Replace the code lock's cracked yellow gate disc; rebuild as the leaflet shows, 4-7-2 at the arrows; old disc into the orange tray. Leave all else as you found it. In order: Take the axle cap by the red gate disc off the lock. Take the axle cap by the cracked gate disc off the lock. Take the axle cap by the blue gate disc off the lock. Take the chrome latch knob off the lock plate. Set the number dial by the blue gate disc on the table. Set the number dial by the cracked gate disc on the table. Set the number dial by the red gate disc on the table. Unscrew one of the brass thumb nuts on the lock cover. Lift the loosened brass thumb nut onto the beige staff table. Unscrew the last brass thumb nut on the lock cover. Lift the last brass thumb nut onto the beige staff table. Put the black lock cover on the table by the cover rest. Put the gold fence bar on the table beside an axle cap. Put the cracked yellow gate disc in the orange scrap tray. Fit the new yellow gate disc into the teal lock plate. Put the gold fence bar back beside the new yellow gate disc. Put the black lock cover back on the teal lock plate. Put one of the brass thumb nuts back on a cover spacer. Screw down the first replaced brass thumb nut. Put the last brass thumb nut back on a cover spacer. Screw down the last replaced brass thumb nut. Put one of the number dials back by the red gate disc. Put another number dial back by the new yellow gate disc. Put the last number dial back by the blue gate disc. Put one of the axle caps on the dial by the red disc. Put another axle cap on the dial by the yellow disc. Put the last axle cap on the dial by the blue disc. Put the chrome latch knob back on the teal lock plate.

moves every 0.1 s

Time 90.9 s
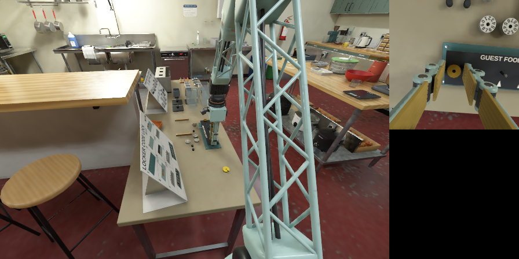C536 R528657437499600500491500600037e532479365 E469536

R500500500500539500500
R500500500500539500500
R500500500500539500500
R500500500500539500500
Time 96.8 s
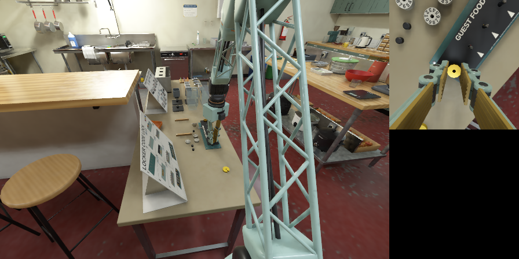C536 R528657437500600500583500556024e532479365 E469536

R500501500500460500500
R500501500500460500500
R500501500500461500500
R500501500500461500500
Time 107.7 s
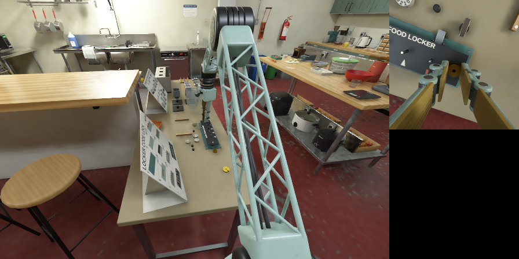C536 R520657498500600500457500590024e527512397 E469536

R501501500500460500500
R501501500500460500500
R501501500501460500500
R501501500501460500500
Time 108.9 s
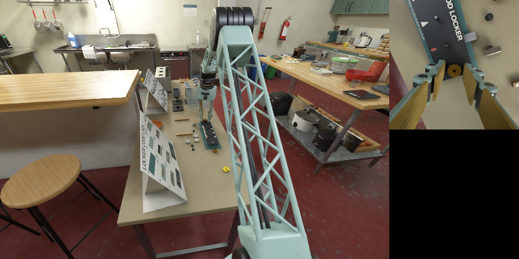C536 R520657498500600500407501538037e527512397 E469536

R500500500500539500500
R500500500500539500500
R500500500500539500500
R500500500500539500500
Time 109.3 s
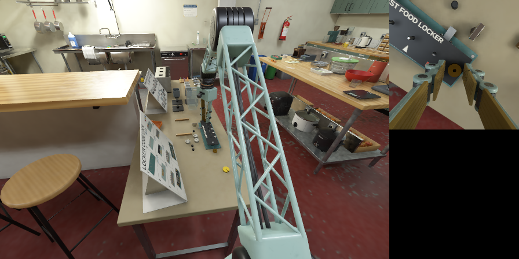C536 R520657498500600499445500584037e527512397 E469536

R500500500500539500500
R500500500500539500500
R500500500500539500500
R500500500500539500500
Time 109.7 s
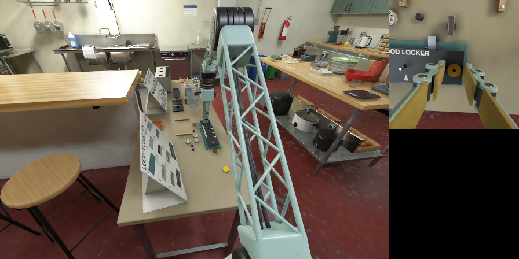C536 R520657498500600500503500600037e527512397 E469536

R500500500500539500500
R500500500500539500500
R500500500500539500500
R500500500500539500500
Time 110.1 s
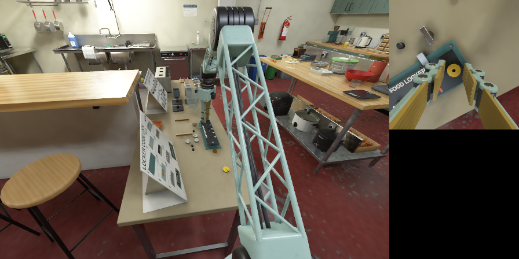C536 R520657498500600500559500581037e528512397 E469536

R500500500500539500500
R500500500500539500500
R500500500500539500500
R500500500500539500500
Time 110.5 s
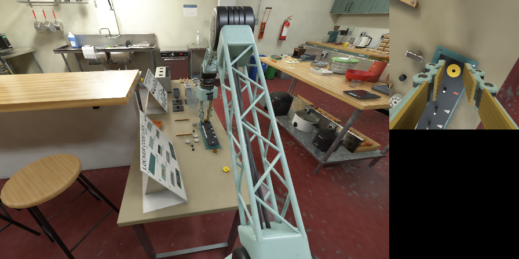C536 R520657498500600500595500533037e528512396 E469536

R500500500500538500500
R500500500500538500500
R500500500500539500500
R500500500500539500500
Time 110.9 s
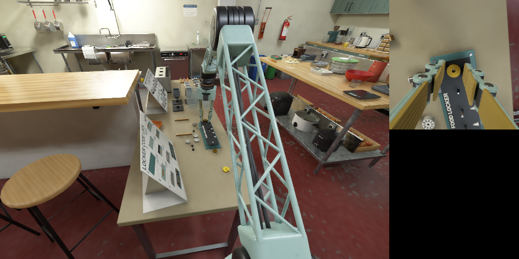C536 R520657498500600500596500474037e527512396 E469536

R500500500500539500500
R500500500500539500500
R500500500500539500500
R500500500500539500500
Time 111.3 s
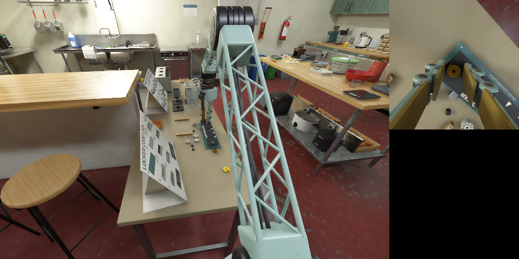C536 R520657498500600500564500423037e527512396 E469536

R500500500500539500500
R500500500500539500500
R500500500500539500500
R500500500500539500500
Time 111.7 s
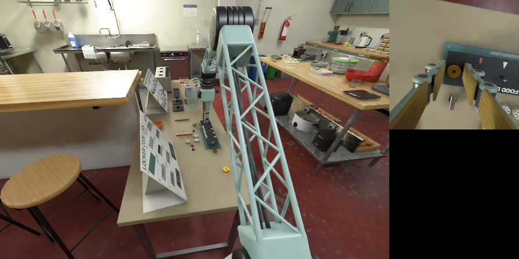C536 R520657498500600500509500400037e527512396 E469536

R500500500500538500500
R500500500500538500500
R500500500500539500500
R500500500500539500500
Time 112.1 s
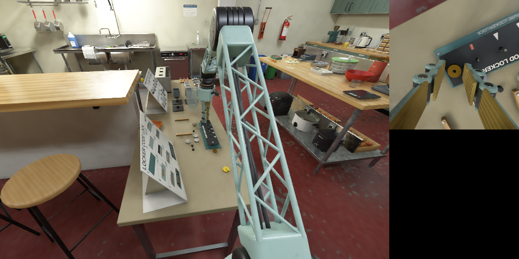C536 R520657498500600500451500413037e527512397 E469536

R500500500500539500500
R500500500500528500500
R500500500501512500500
hold
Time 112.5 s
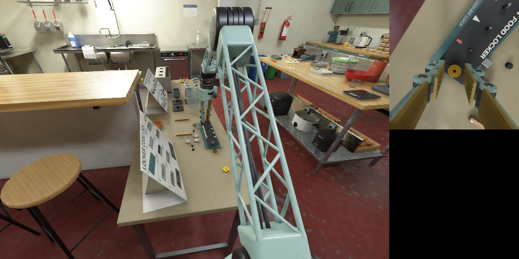C536 R520657498500600500420500440037e527512396 E469536

R500500500500500500463
R500500500
hold
hold
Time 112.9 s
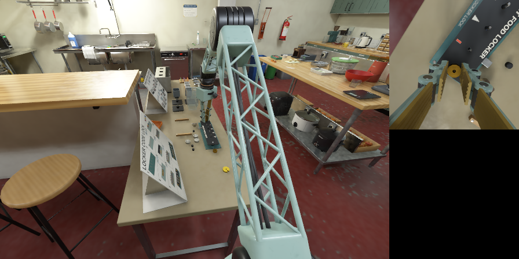C536 R520657497500600500420500440025e527512397 E469536

hold
hold
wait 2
R500499501500483500500
R500499501500466500500
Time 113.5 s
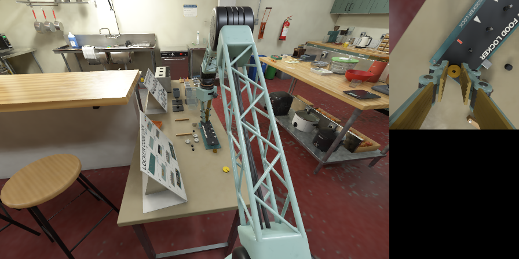C536 R520657497500600500427500432024e527512397 E469536

R500499501500461500500
R500499501500460500500
R500499500500460500500
R500499500500460500500
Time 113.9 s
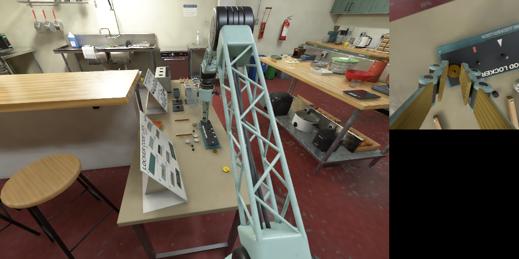C536 R520657497500600500478500402024e527512396 E469536

R500499500500461500500
R500500500500461500500
R500500500500461500500
R500500500500461500500
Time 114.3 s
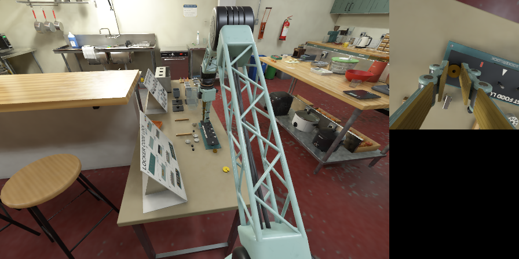C536 R520657498500600500531500405024e527512396 E469536

R500500500500461500500
R500500500500461500500
R500500500500461500500
R500500500500461500500
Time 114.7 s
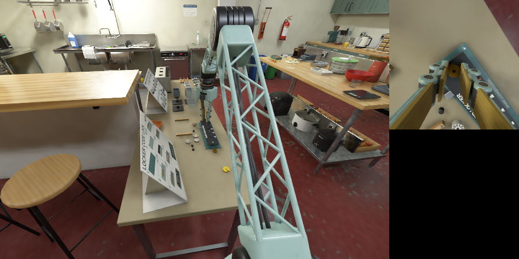C536 R520657498500600500580500439024e527512396 E469536

R500500500500461500500
R500500500500461500500
R500500499500461500500
R500500499500461500500
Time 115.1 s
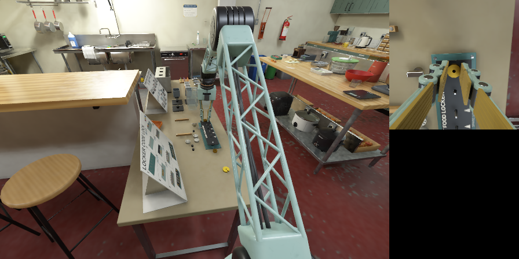C536 R520657498500600500600500503024e527512396 E469536

R501500499500461500500
R501500499500461500500
R501500499500461500500
R501500500500461500500
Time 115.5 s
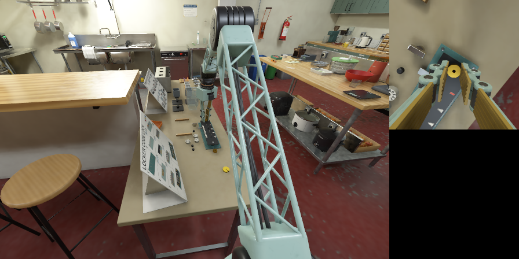C536 R520657498500600500580500559024e527512396 E469536

R501500500500461500500
R501500500500461500500
R501500500500461500500
R501500500500461500500
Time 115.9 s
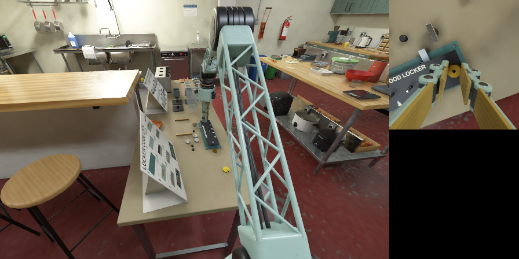C536 R520657498499600500532500595024e527512397 E469536

R501500500500461500500
R501500500500462500500
R501500500500461500500
R501500500500461500500
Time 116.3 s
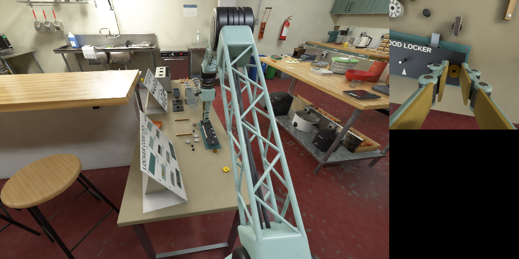C536 R520657498500600500473500596024e527512397 E469536

R501500500500461500500
R501500500500461500500
R501500500500461500500
R501500500500461500500
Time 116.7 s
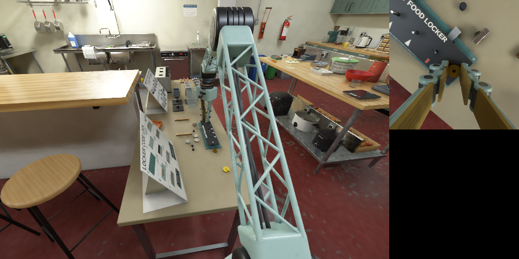C536 R520657497500600499423500564024e527512397 E469536

R501500501500461500500
R501500501501461500513
R501500501501472500500
R501500501500488500500
